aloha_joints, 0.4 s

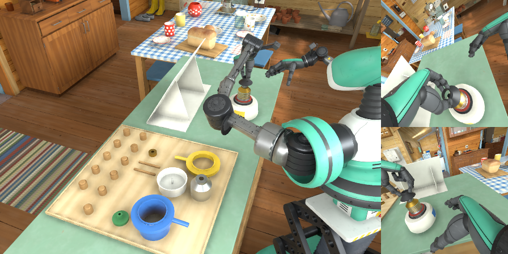R joints 72 34 -39 70 -82 68 -170, 650 -106 139, -28 71 -65, 92 39 4, 96, tips 15 -12 123, 21 106 124, 4 106 125, -13 107 122, -28 104 102. L joints 99 31 -65 86 65 -83 37, 637 78 195, -4 -3 -100, -97 24 3, 23, tips 16 -25 124, 24 -62 126, 6 -63 125, -10 -43 56, -22 -42 51. Torso joints 166. Base. Camera -385 715 858, 73 -27 -63, -35 -94 0
[1.730, 0.541, -1.136, 1.493, 1.129, -1.449, 0.645, 0.24, 0.016, -0.025, 0.124, 0.024, -0.062, 0.126, 0.006, -0.063, 0.125, -0.010, -0.043, 0.056, -0.022, -0.042, 0.051, 1.256, 0.593, -0.674, 1.222, -1.423, 1.180, -2.968, 1.00, 0.015, -0.012, 0.123, 0.021, 0.106, 0.124, 0.004, 0.106, 0.125, -0.013, 0.107, 0.122, -0.028, 0.104, 0.102, 0.166, 0.000, 0.000, 0.000]

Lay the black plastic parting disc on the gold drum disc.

[1.706, 0.564, -1.152, 1.546, 1.085, -1.425, 0.667, 0.08, 0.017, -0.039, 0.121, 0.022, -0.055, 0.123, 0.005, -0.056, 0.123, -0.010, -0.043, 0.056, -0.021, -0.041, 0.052, 1.257, 0.593, -0.674, 1.221, -1.423, 1.180, -2.968, 1.00, 0.015, -0.012, 0.123, 0.021, 0.106, 0.124, 0.004, 0.106, 0.125, -0.013, 0.107, 0.122, -0.028, 0.104, 0.102, 0.166, 0.000, 0.000, 0.000]
